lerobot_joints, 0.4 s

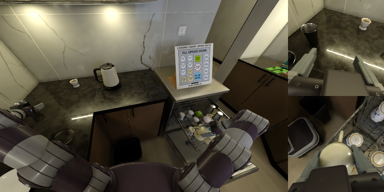R joints 53 58 10 72 -151 -65 42, 390 -467 745, 15 54 -83, 92 -39 -8, 73. L joints 67 35 4 88 -83 -33 59, 412 706 1002, 77 44 -45, 47 -88 -6, 93. Torso joints 584. Base. Head 0 43. Camera 25 0 1465, 73 0 -68, 0 -100 0
{"right_j1.pos": 53.5, "right_j2.pos": 58.4, "right_j3.pos": 10.2, "right_j4.pos": 71.5, "right_j5.pos": -150.8, "right_j6.pos": -65.5, "right_j7.pos": 42.5, "right_grip.pos": 78, "left_j1.pos": 66.9, "left_j2.pos": 34.9, "left_j3.pos": 4.3, "left_j4.pos": 87.8, "left_j5.pos": -83.2, "left_j6.pos": -32.9, "left_j7.pos": 58.9, "left_grip.pos": 99, "t1.pos": 584.2, "forward.pos": 0.0, "left.pos": 0.0, "turn_left.pos": 0.0, "pan.pos": 0.0, "tilt.pos": 43.0}

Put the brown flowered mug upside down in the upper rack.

{"right_j1.pos": 55.0, "right_j2.pos": 69.2, "right_j3.pos": 9.9, "right_j4.pos": 63.3, "right_j5.pos": -151.9, "right_j6.pos": -63.4, "right_j7.pos": 43.8, "right_grip.pos": 67, "left_j1.pos": 73.3, "left_j2.pos": 41.4, "left_j3.pos": -5.0, "left_j4.pos": 83.4, "left_j5.pos": -115.1, "left_j6.pos": -21.7, "left_j7.pos": 101.1, "left_grip.pos": 99, "t1.pos": 584.2, "forward.pos": 0.0, "left.pos": 0.1, "turn_left.pos": 0.0, "pan.pos": 0.1, "tilt.pos": 43.0}
